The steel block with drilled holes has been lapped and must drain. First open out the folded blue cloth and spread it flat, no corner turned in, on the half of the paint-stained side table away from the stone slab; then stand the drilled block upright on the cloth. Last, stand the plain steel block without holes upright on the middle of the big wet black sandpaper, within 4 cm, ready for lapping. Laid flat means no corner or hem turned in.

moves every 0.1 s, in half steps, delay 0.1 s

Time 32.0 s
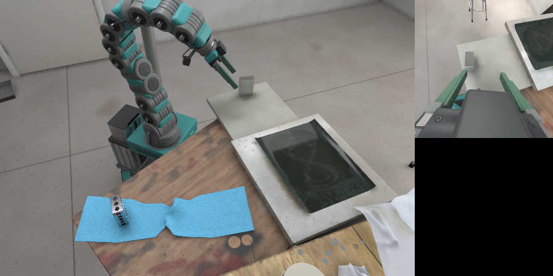C548 R521654455560580502505499400078e426612482

R537502545503490499500
R520500522503494499500
hold
hold
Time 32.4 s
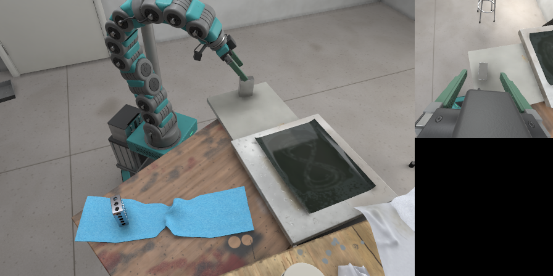C548 R528655464560580507512500401078e432611483

R501500498
hold
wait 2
R500500496
hold
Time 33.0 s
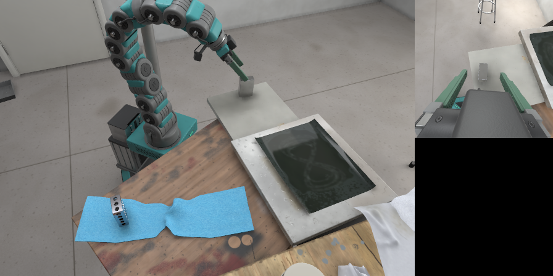C548 R528655464560580507512500401078e432611483

hold
hold
R498516499500500500479
R500534500500498500477
R508542502
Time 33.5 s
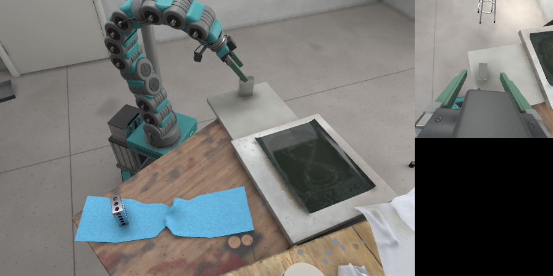C548 R528656463560580507512500401078e431611483

R515546502
R522544501
R524542502
R521540503
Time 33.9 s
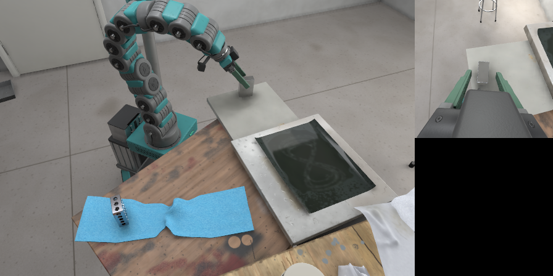C548 R532667464560580508513500401055e434614481

R518530501
R509518500
hold
hold
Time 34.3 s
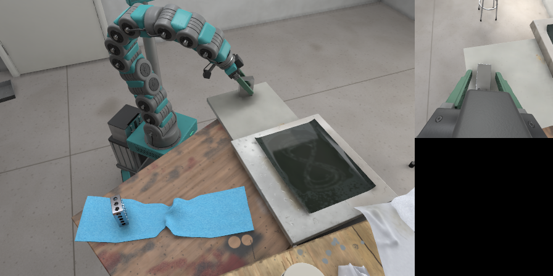C548 R535673465560580508513500401055e436615481

R499498497500500500460
R499500497500500500460
R501500498500500500460
hold
hold
